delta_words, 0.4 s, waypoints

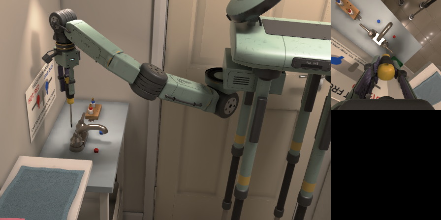R -304 682 1337, 3 100 -3, 65 -4 -76, 31. Camera 954, 3 49 87, 100 -6 0

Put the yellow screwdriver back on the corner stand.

R left 15 near 9 tipnear 2 cw 47 close 9
